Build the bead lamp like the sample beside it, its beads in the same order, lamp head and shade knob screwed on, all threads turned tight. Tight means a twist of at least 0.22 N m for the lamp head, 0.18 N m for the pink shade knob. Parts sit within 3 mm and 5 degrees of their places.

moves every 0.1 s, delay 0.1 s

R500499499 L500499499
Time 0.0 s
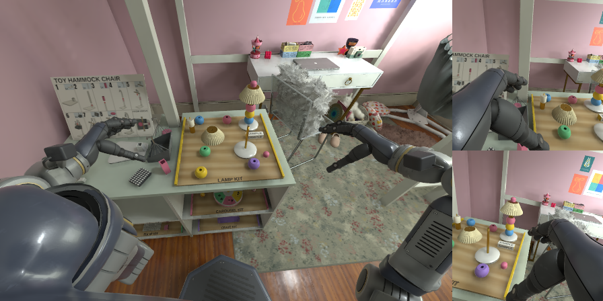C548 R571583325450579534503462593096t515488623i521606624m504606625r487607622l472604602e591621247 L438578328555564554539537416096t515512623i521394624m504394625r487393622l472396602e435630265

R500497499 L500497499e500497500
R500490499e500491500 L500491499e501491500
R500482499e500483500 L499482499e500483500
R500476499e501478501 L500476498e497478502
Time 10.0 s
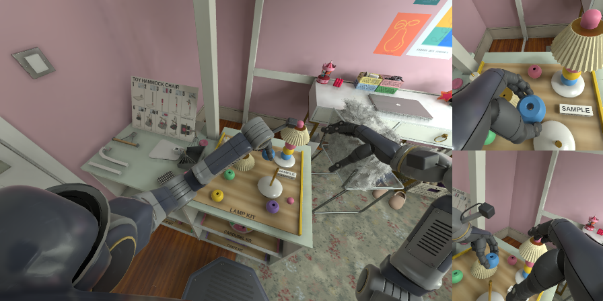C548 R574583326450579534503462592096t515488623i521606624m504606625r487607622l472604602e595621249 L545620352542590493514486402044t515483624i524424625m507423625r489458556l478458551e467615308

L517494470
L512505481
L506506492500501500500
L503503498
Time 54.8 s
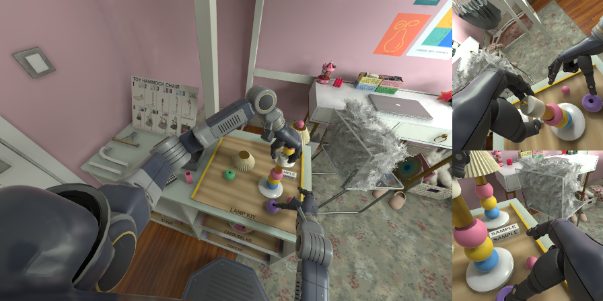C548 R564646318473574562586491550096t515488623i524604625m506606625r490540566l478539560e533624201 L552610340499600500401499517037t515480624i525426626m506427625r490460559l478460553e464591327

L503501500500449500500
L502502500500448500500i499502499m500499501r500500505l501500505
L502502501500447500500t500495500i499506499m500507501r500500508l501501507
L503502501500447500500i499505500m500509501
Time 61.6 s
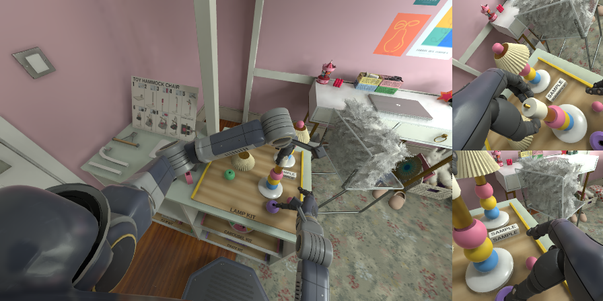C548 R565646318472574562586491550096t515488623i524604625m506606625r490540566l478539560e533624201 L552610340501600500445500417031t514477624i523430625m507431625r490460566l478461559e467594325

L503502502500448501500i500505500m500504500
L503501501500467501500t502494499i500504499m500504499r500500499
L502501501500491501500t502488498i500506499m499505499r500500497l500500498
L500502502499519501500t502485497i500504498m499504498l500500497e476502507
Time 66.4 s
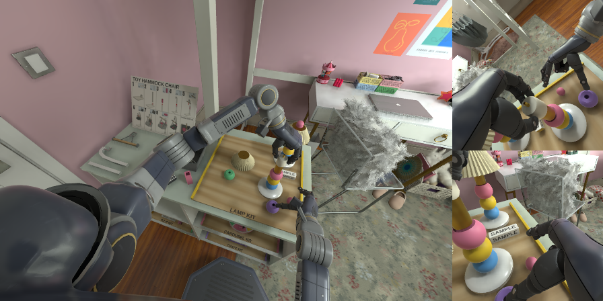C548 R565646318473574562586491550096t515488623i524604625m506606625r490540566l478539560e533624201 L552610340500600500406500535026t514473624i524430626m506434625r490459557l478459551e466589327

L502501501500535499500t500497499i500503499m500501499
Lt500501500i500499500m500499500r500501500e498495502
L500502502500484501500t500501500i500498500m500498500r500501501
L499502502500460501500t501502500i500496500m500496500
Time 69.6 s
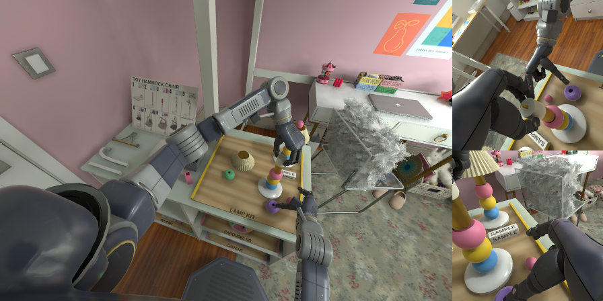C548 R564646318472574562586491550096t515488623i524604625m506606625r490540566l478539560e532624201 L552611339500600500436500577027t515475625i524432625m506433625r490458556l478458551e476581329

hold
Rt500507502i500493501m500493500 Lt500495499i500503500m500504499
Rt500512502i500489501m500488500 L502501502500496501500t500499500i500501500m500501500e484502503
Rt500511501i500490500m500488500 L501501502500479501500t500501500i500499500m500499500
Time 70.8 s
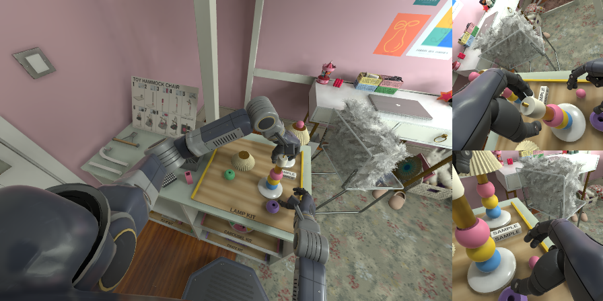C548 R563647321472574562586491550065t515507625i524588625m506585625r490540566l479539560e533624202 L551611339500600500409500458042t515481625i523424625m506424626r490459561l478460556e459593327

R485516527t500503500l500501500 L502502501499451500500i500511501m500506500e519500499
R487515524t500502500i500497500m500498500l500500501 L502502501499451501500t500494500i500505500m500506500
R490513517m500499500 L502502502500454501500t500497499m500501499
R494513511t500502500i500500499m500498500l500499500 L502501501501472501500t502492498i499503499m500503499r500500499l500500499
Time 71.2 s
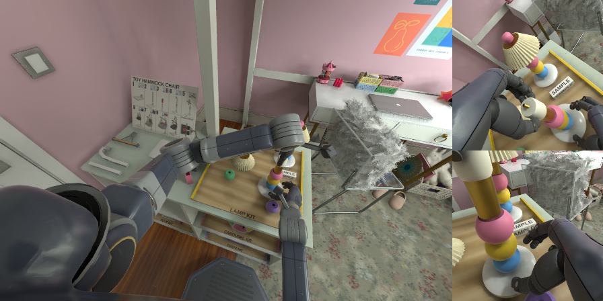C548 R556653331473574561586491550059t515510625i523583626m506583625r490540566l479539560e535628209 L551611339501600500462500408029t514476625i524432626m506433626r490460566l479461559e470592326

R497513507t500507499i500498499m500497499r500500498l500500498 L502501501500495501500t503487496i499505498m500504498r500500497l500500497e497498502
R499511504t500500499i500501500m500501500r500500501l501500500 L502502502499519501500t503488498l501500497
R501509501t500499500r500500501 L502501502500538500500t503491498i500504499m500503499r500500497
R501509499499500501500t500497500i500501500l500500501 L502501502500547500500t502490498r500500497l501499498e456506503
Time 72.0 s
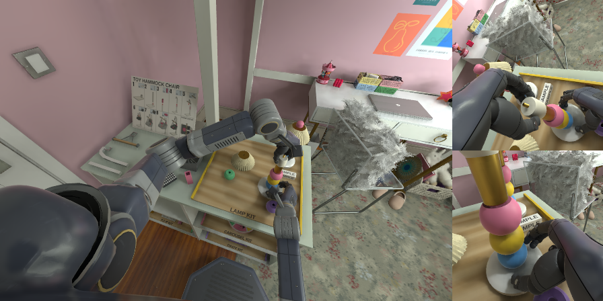C548 R555657333472573562586491550055t518513624i523583625m507583625r490540566l479539560e536629212 L551611340500600500407500462027t516474624i524430626m506433625r490460560l479461554e460592327

Rt495494500 L502501500499549499500i499508498r500499498l500499498
Rt495494500 L501501500500549500500r500499498
Rt494493500 L501501500500549500500t500490498l500499499e516484506
L501501500499549500500r499499499l500499499
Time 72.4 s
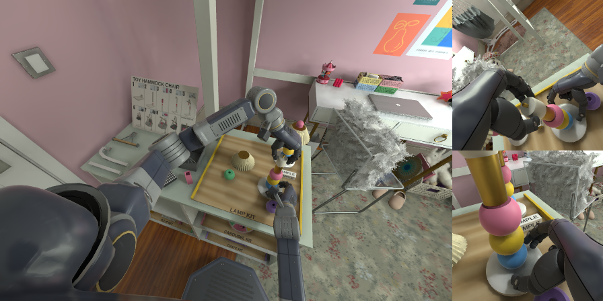C548 R555657333472573562586491550056t518512624i523583625m507583625r490540566l479539560e536628212 L552611340500600501406500535027t515474624i524431625m506433625r491459558l479460552e463589328

Rt493493500m498501501 L501501500499546500500
Rt493493500m498502501 L501500501499529501500
R500510499t492493500 Lr500499499l500499499
Rt492493500m498503501
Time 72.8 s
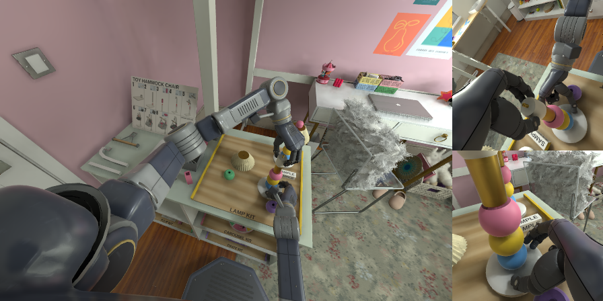C548 R554657333472573562586491550056t517512625i523583625m507582625r490540566l479539560e535628212 L551611339501600500437501577027t516474624i524431625m506433625r490459557l478459551e475581329

Rt491492499
Rt491492499m498503501
Rm499504501 L502502502500500500500
Rt490492499
Rt490491499m499505501
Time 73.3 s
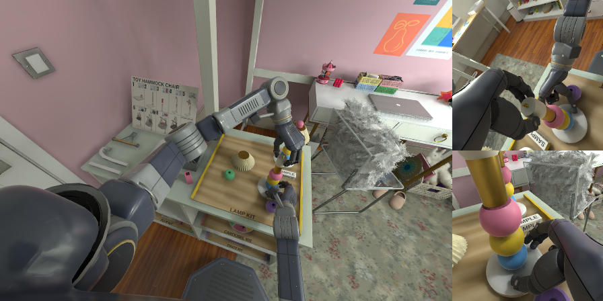C548 R554657333472573562586491550056t517512625i523583625m506582625r490540566l479539560e535628212 L552611339501600500437501577027t516474624i524431625m506433625r490458556l478458551e476581329

hold
Rt489491499
Rm499505501 L502502502500500500500
Rt488490498m499506501
hold
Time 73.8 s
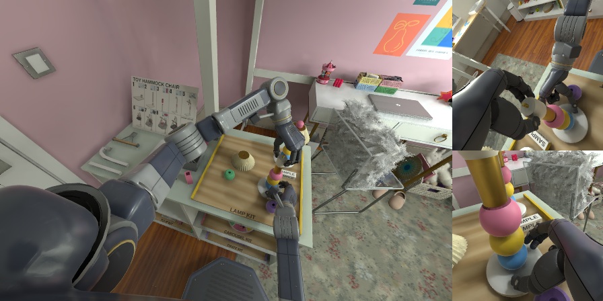C548 R555657333472573562586491549056t517512625i523583625m506582625r490540566l479539560e536628212 L552611340502600500437501577027t516474624i524431625m506433625r490458556l478458551e476581329

hold
Rt488489499m499506502 L501501501500500501500t499494498i499504499m500503499r500499500
Rt487490499 L500500500499500502500t500499500i500501500m500501500r500499500
Rt487489499m500507502 Lt500501500i500499500m500499500r500501500
L501501501500498500500t501502500i500497500m500497500r500501500
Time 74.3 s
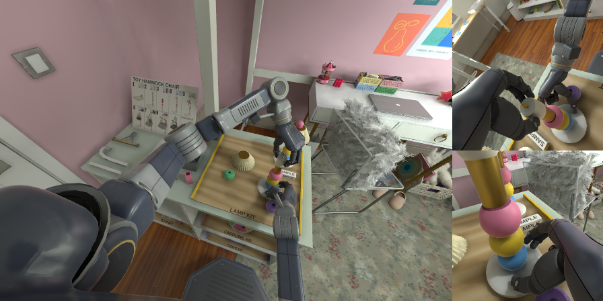C548 R555657333472573563587491549058t516511625i523583625m506583626r490540566l479539560e535628212 L551611339500600500436500577029t515475624i524431626m506433625r490457556l478458551e476581329

L501501501500483500500t501503500i500496500m500496500
R500511499498499499500t486490497m500502500 L501501501500466501500t500499500i500505500m500501500r500502510l501503509
Rm500496499 L501502502500458500500t499499500i500508500m500501500e458523497
Rt485490498m500495499 L502502502500456500500t500494499i500503499m500503499r500501508
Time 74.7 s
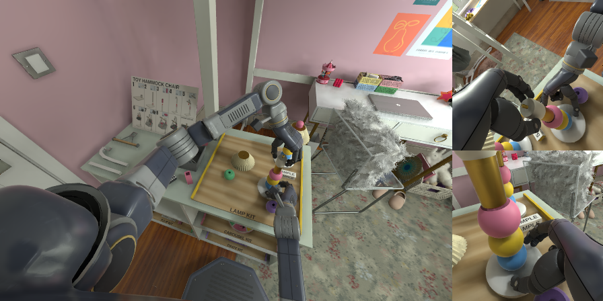C548 R555657333471573562586492550060t517510624i523583625m506588627r490540566l479539560e536629212 L551611339500600500414500551032t516477624i524430626m506430625r490460561l479460555e469585329

Rt485490498 L502502502499456500500t501485497i499505498m500507498r500499500l500500501
Rt494494500i500499500m500499499 L502502503499460500500t502475493i498510497m500511496r500500497l500500497
Rt497501500i500497500m500498499r500500499l500500499 L502501502499476500500t503478493i498511497r500500497l501500497e483505498
Rt498504500i500496500m500497499r500500497l501500497 Lt503484496i498508498m500507498r500500497
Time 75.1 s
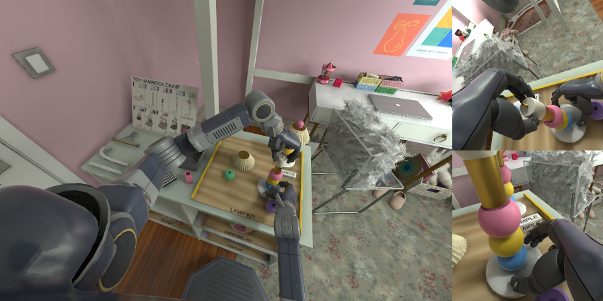C548 R555657334471573562586492550060t517510624i523583625m506587626r490540566l479539560e536629212 L551611339500600500400500497027t514474624i524431625m506432625r490460564l479461558e459592327

L503502502t504483495i498509497m499508497r500500497l501499498
Rr500500497 L503502502500502500500t504480494i498510497m499509497l500500498
Rr500500497l500500498 L502502501500518500500t504477492i498511497m499510496r500500497l500500498
Rt496500500r500500497l500500498 L502502502500535500500t505475492i498512497m500510496l500500498
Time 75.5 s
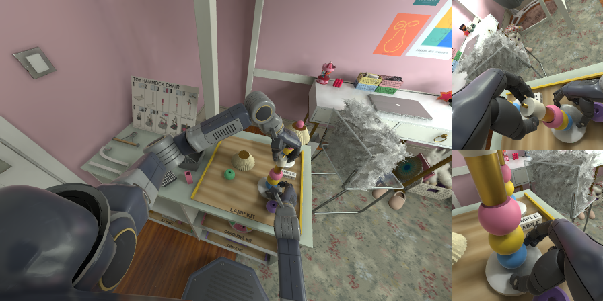C548 R555657333471573562586491550057t519512624i523579625m507588625r490540563l479539557e536629212 L551611339501600500400501495026t514474624i524432625m505433625r490460560l479461555e459591328

Rt496499500i500501500m499497500r500501498 L503502501500542500500t502483495i499509498m501507498r500499497l500499498
Rt496498500l500501499 L503501501500543500500t500484496m501506498l500499498
Rt496497500i500502500 L502502500500544500500t499483495
Rm500499500r499501501l500501501 L502502500500541500500t499486496i499508498
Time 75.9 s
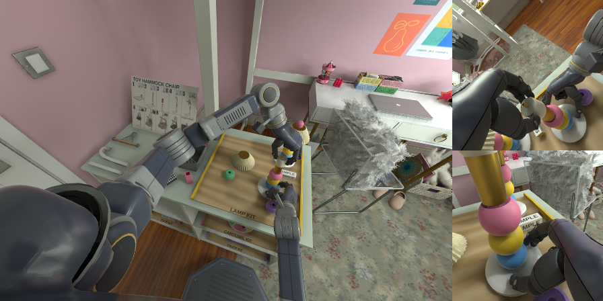C548 R555657333472573562586491550057t519511624i523580625m507587625r490541561l479540555e536629212 L551611339500600500416500555026t517473624i524431625m506433625r491459557l479460552e467586329

L502501500499525500500t500495499i500503499m500502499e510487502
Rt496497500r500500502l500499502 Lt499501500i500499500m500499500r500500501l500500501
Lt499501500i500497500m500497500
Rr500499502 L501502502500498501500t499502499i500496500m500496500
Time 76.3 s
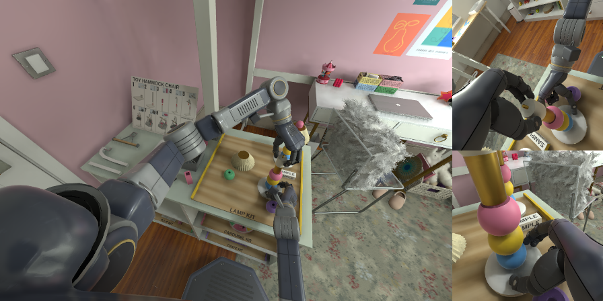C548 R555658333472573562586491550058t520511624i523581625m507587625r490541562l478540556e536628212 L551611339501600499436501577029t518476624i524431625m506432625r491459558l479460552e475580330

Rl501500501 L502503503500484501500t500503500i500495500m500496500
Ri500501500 L502503503501469501500t498500500i500504500m501503500r499500508l500501507
Rr500500501 L501502503500463500500t498501500i500511500m501510500
Rl500500501 L501502502500464500500t498500500
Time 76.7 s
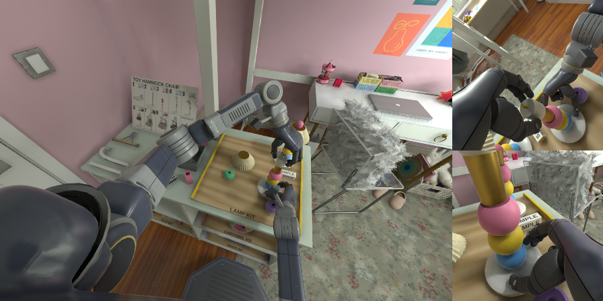C548 R555658333472573562586491550058t520511624i523582625m507587625r490540564l479539558e536629212 L551611339500600500416500553033t516478624i524429625m506430625r490460562l478461556e469584330

L502502502500478500500t500495499i500499499m500500499r500500502
Lt501484497i499501498m499503497r500500498l501500498
Lt502474493i498505497m499508495r500500497
Rt495497500i500499500r500500499l500500499 Lt502475492i498510497m499511495
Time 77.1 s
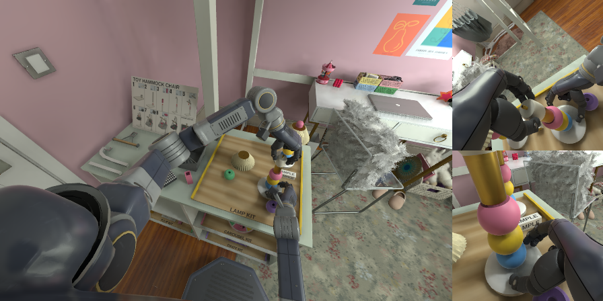C548 R555658333472573562586491550059t520511624i523582625m507588625r490540564l479539558e536629212 L551611339500600500404500529028t516475624i524432624m506432625r490460565l479461559e463589329

L502502502500510500500t501476492i498512497m499513495r500500497l501500497
L503501502500521500500r500500497e503492503
L503501502499526500500t500477493m500513496
L503502502500527500500i499513497r500500497l500500498
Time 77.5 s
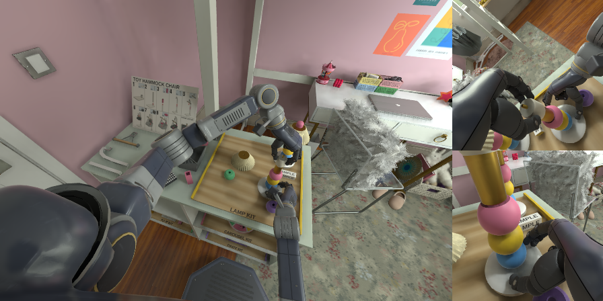C548 R555658333472573562586491550058t520511624i523581625m507588625r490540563l478539557e536629212 L551611339500600500412500548026t519474624i523432625m505433624r490460561l479461555e465587329

L502502501500526500500t496476492m501511496l500500498
Rt495497501i500501501 L502502501500524500500t493476492r500499497l500499498
L502502501500516500500
Rt495496500r500500501 Lt491476492r500499498l500499498
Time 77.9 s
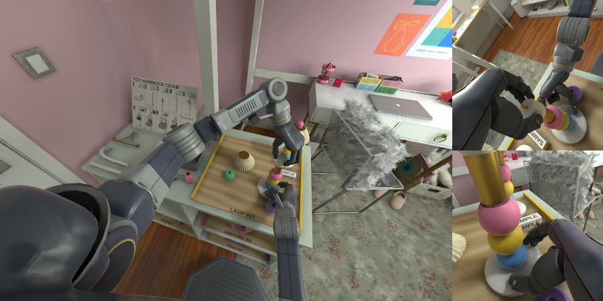C548 R555658333472573562586491550059t520511624i523582626m507587625r490540563l478539557e536629212 L551611339500600500435500576025t522474624i523433625m505434624r490459558l479460553e474581330

Rt495498500i500499499m499499500
Rt495503500i500497499m499496500r500501499l501500499 Lt490476492i499511497r500499499l500499499
Rr500500497l501501498 L502502502t492482495i499509498m500507498
Lt497494498i500503499m500503499
Rt495500500m499497500r500500497l500500498 L502502503500500501500t500501500i500499500m500499500r500501501l500501501
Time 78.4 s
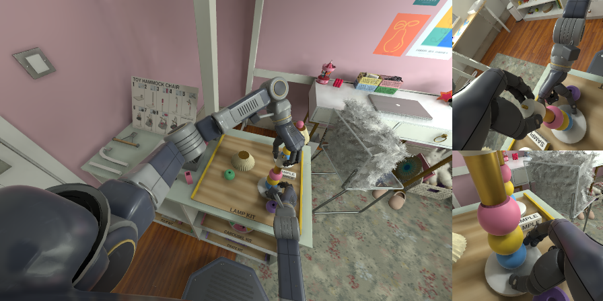C548 R555658333472573562586491550057t520511624i523580625m507587625r490541563l479539557e536629212 L551611339501600500436500577025t521474624i523433625m505434624r490458557l478459551e476581330

Rt495499500i500501500m499498500r500501498l500500498 Lt500502500i500498500m500498500
Rt495498500r500501499l500500499 L503502503499498500500t500503500i500497500m500497500
Rt495497500i500502500r500501501l500500501 L502502503499485500500t500504500i500496500m500496500
Rr500500502 L502502503500470500500t493501500i500503500m501503500r500500508l501501507e461518501
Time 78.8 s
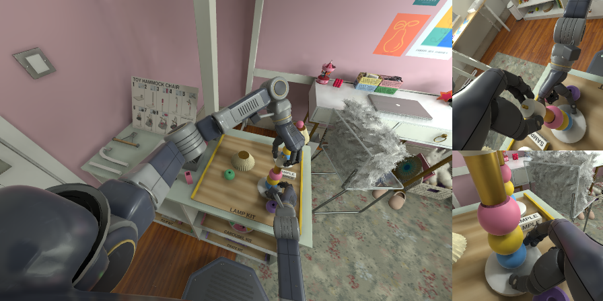C548 R555658333472573562586491550057t520512624i524580625m507588625r490541560l479540554e536629212 L551611339500600500435500576030t522476624i524431625m505432625r490459558l478460552e476581330

Rt495497500m500499500r500500502l500500502 L501502503500462500500t493501500i500510500
Rr500499502 L501502502500464500500t495496500i500502500m501501500
Rt495496500l501500502 L502502502500478500500t499486497i499504498m500504498r499500500l501500500
Lt502476494i498507497m500508497r500500497l500500497
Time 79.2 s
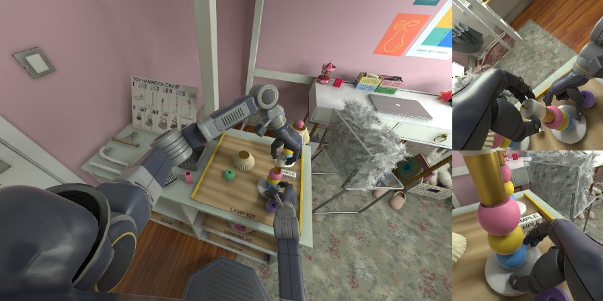C548 R555658333472573562586491550058t520511624i524581625m507588625r490541562l478540556e536629212 L552611339500600500406500535030t515478624i524433626m506432625r490460565l479461559e464587329

Rt495497500 Lt502482496i499507498m500507498l501500497
L503501503500501500500m500507497r500500497l501500497
L503501502500511500500t502481495i499509498m500509497r500500497
L503502502500521500500t502479493i498511497m499510496l500500498
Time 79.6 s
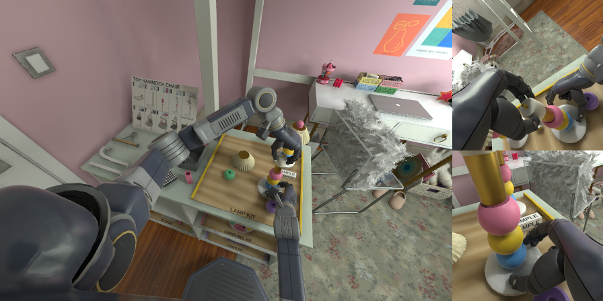C548 R555658333472573562586491550058t521511624i524581625m507588625r490540563l479540557e536629212 L551611339501600500404501529027t515474624i524432625m506432625r490460562l479461556e463588329

L503502502499525500500t500481494i498510497m500509497r500500497l500500498
L502502501499526500500t498479493i499511497l500500498e510489503
L502501501500527500500t496478493i499512497r500499497l500499498
L502502501500525500500t493478493m500508497
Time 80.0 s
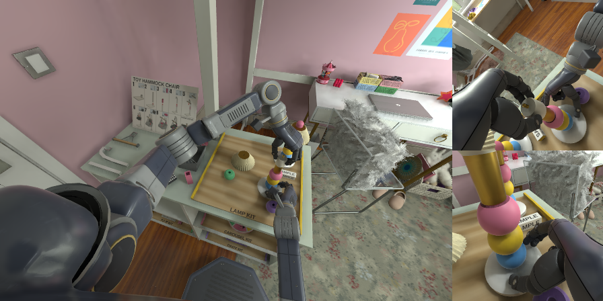C548 R555658333472573562586491550058t521511624i524581625m507587624r490540563l479540558e536629212 L552611339501600500420501560025t521473624i523432625m506434624r490460559l479461553e470584330

L502502501500516500500l500499499
Rm499499501l500500499 Lt490478493r499499499l500499499
hold
hold
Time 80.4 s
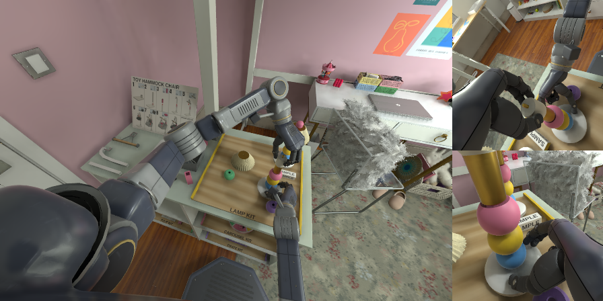C548 R555658333472573562586491550058t521511624i524581625m507587624r490540563l479540557e536628212 L551611339501600500436501577025t522473624i523432625m505434624r490459557l479459552e476580330

Lt494489497i500506499m501504499
L503502503500500500500t501500500i500499500m500501500r501500500
Lt501502500i500498500m500499500
L503502503500498501500t501503500i499496500m500498500
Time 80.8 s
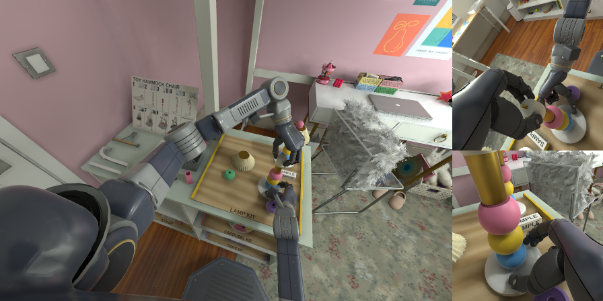C548 R555658333472573562586491550058t521511624i524581625m507587625r490540563l479540557e536628212 L552611339501600500436501577026t522474624i524432625m505433625r490458557l478459551e476580330

L502502503500484501500t500503500i500496500m500497500
L502502503500469500500t492501500i500504500m502499500r499501509l500502508
L501502503499463500500m501499500e458519499
R500508500 L502501502499464500500t495490498i500504499m501504499r499501507l500501506
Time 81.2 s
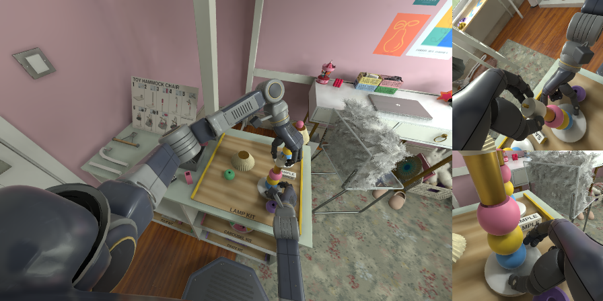C548 R555658333472573562586491550058t521511624i524581625m507587625r490540563l479540557e535628212 L551611340500600500419500559032t521477624i524429625m505430625r491459558l479460553e470584330

L502501501500478500500t500480495i499507498m500509497r500499499l501499499
L502502502t502474492i498510497m500512496r500500497
Lt502483496i499507498m500507498
L503502502499502500500t503482495i498508498m500508498r500500497l500500498
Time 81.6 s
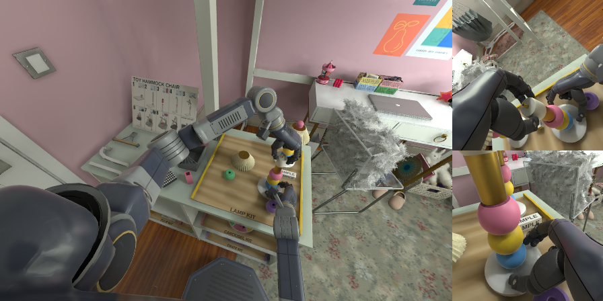C548 R555658333472573562586491550058t521511624i524581625m507587625r490540563l479540557e536628212 L552611340500600500404500529026t514473624i524431625m506433624r490459563l479460557e463587329

L503502502499511500500t503479493i498510497m499509497l500500498
L503502502500521500500t504476492i498511497m499510496r500500497l500500498
L503502501500525500500t502480494i499509498m500508497r500499497l500499498
L502502501500526500500t499478493i499511497l500499498
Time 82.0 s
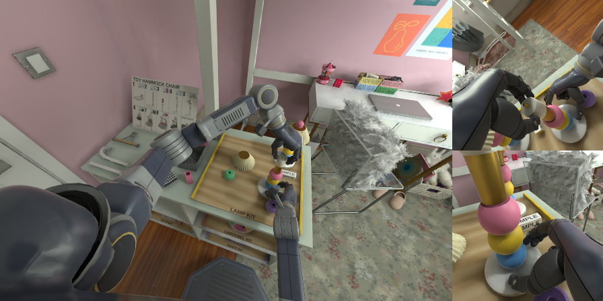C548 R555658333472573562586491550058t521511624i524581625m507587625r490540563l479540557e536628212 L552611340500600500410501544026t518473624i523431625m505434624r490459560l479460555e466586329

L502502500500526500500t497477492i499512497m501508497r500499497l500499498
Rt494499500 L502502500500525500500t494477493r500499498l500499498
Rt494500500i500499500m500498500r500501499 L501501500499516500500t492478493
Rl500500499 L501501501499506501500t490478492r500499499
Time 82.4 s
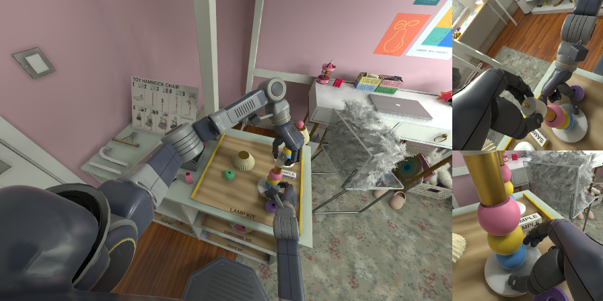C548 R555658333472573562586491550059t521510624i524581625m506587625r490540563l479540557e535628212 L552611340501600500433500574025t523473624i523430625m505435624r490458557l478459552e475581330

Rr500501498
Lt488478492
R502501501500500500500
hold
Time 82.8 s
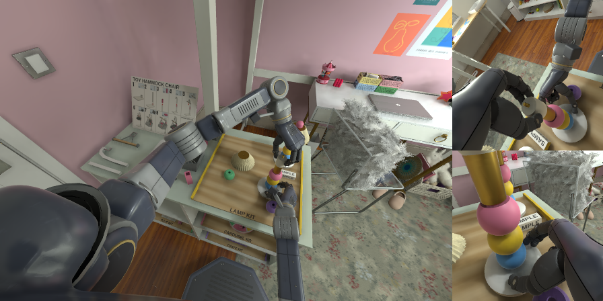C548 R555658333472573562586491550058t521510624i523581625m507587624r490541562l479540556e535628212 L552611340501600500436501577025t522473624i523430625m505434624r490458556l478458551e476580329

Rt495502500i500501500m500496500 Lt491478493
hold
Rt497503500
R502501500500500500500 Lt492479492i500513497
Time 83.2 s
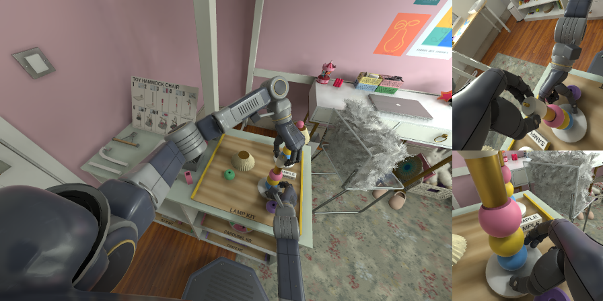C548 R555657333472573562586491549058t518510624i524581625m507584625r490541561l479540556e535628212 L552611339500600499436501577025t518472624i523430625m505434624r490458556l478458551e476580329

Rr500500501
L502502501
Rt498503500
R502501501 L501502502500501500500t500481494
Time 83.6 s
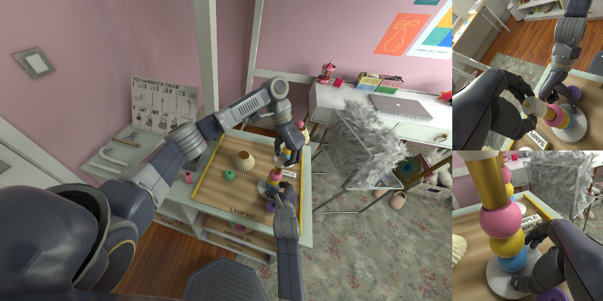C548 R555657333472573562586491549056t517511624i524581625m507583625r491541562l479540556e535628211 L552611339500600499436501577024t511471623i525430625m506434624r490458556l478458551e476580329

Lt504480494i497516496m500512496
hold
Lt508480494
R501503500m500499501 Lt507482495i497513496m499509496
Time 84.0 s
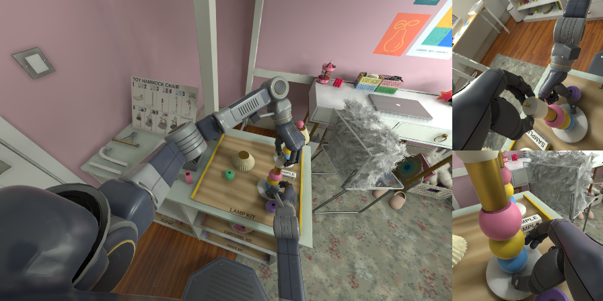C548 R555657333472573562586491549055t516512625i524581625m507583625r491541562l479540556e535628212 L552611339501600499437501578021t507469622i525431625m507435624r490458556l478458551e476580329

R501506500499500500500t499500500i500501501m500500501l500500501 Lt503492499i499505499m500504499
R500510499498500501500t499497500i500503501m500502501r499500502l500500502 L501503503500501501500t499500500i500499500m500499500
R502501497498502501500t498494500i500504500m500504500l501499503 Lt499501500i501498500m500498500
R504490495498504500500 L501502502500500500500t500503500i500497500m500497500
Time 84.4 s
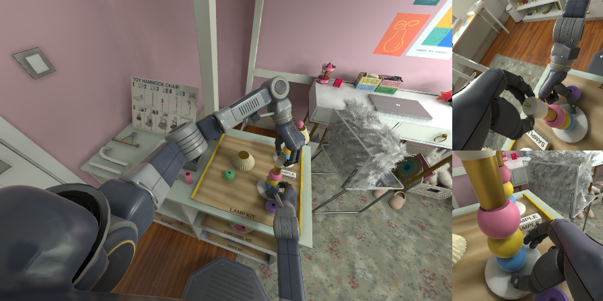C548 R555657333472573562587492549054t518514624i524583626m507583625r490541562l478540557e535628212 L552611339500600499437501578023t507470623i525430625m506435624r490458556l478458551e476580329

R510480486499506501500t498495500m499503500r500500502l500500502e485492489 L501498502500496501500t500504500i500496500m500496500
R517478474498508502500t499498500i500501500m500501500l500500501e491491480 L502493502499491502500t503511501i499492500m500490501r500500503l501502502
R521477469498509502500e496491478 L502487501498487502500t505510501m500489500r500501504l500501503
R525475472498510502500r500499501e498493483 L502483501497484502500t506508501i499497500m500493500r500503504l501502506
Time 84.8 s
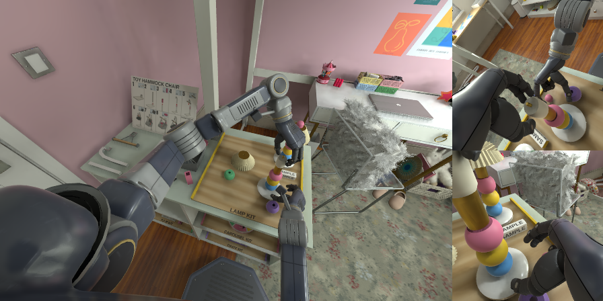C548 R560648324477575562591495540064t515507625i524586625m506587626r490541565l478539559e533626208 L551608339499600498430500572037t508478623i525423626m506427625r490458557l478459552e476580329

R526478495498510503500e517508506 L499484504497483503500t505504501i499501500m500498500r500502505l500500504
R524483522498509503500e543522533 L496486505497483503500r500500504l500500502
R521490531497508502500e554521540 L491489507496483502500t502501500r500500504l500500502
R518497526498506501500e552512533 L488492507496483502500
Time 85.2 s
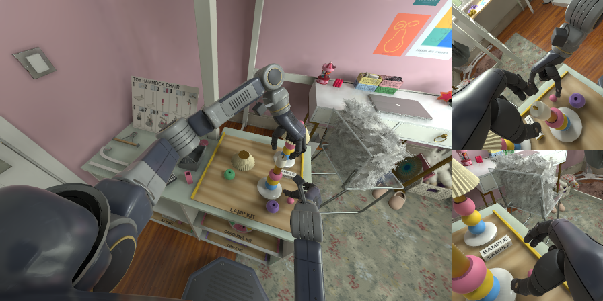C548 R570639326483576563596499526064t515507625i524586625m507587626r490540566l479539560e543631212 L549600340496600493414500551046t514484624i524423626m506422625r490460563l478460557e471578331

R511501515499503500500e533505518 L485495506496483502500t501500500r500500502
R504501505e512501506 L483496505496483501500l500500501
Re501499500 L482497505496482501500
L482499506496482502500r500500501
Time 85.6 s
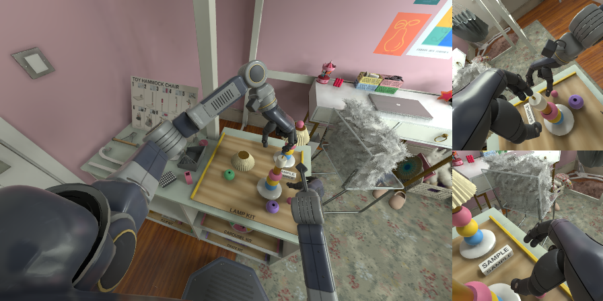C548 R573638331486577563598500522064t515507625i524586625m507587626r490540566l479539560e558634222 L542598341497599487405501530046t515484624i524423626m506422625r490460565l478460558e461581331

L483501507496483501500l501501501
L484501508496483501500
L483500507496483501500
L483501506496483500500
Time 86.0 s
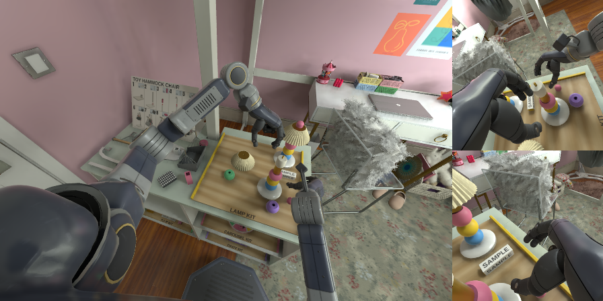C548 R573638331486577563597500522064t515507625i524586625m507587626r490540566l479539560e558634222 L533597344501598480400500499046t515484624i524423626m506422625r490460566l479461560e451585329

L482502506496482500500
L482502507496482500500e470511488
L483504506496483499500e470511487
L483507506496483499500
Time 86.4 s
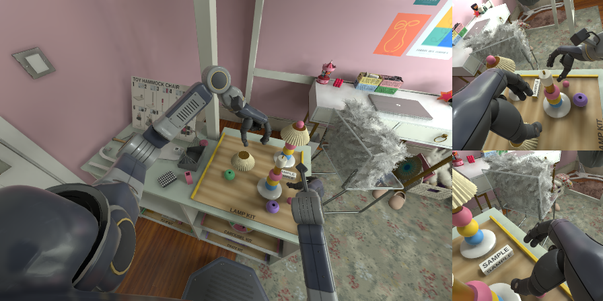C548 R574638331486577563597500522064t515507625i524586625m507587626r490540566l479539560e558634222 L525597346508597475404501472046t515484624i524423626m506422625r490460566l479461560e441589326

L484510506496483499500
L486512505496483499500t500502500i500498500m500499500
L487515504496483498500t500509500i500491500m500491500
L489516504497482498500
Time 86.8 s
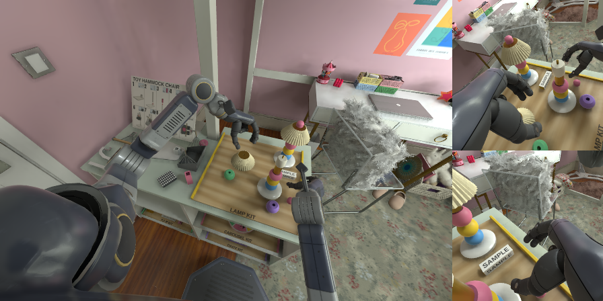C548 R574638331486577563597500522064t515507625i524586625m507587626r490540566l479539560e559634222 L518601348517595473415501447047t515484624i524422626m506422625r490460566l479461560e433595320

L490517504497482498500
L491518503497483498500
L492519503497483498500
L493520502497483498500e489521471
